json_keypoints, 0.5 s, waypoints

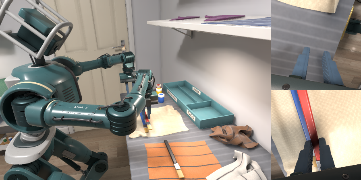R 464 -46 44, 0 1 -100, 100 0 0, 13. L 415 172 88, 1 -1 -100, -100 -1 -1, 24. Base. Camera 345 -774 498, 9 92 -39, 99 -13 -7
{"right": {"points": [464.7, -47.0, 163.9, 447.6, -45.8, 44.0, 481.0, -45.9, 43.9]}, "left": {"points": [414.0, 172.7, 208.0, 392.5, 171.7, 87.9, 436.8, 172.1, 88.2]}, "base": [0.0, 0.0, 0.000]}

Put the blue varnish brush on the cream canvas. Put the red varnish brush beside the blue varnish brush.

{"right": {"points": [464.0, -25.4, 162.1, 448.5, -23.9, 42.2, 479.2, -23.9, 42.1]}, "left": {"points": [409.2, 180.7, 210.6, 388.2, 180.6, 90.4, 432.5, 181.0, 90.9]}, "base": [0.0, 0.1, 0.000]}
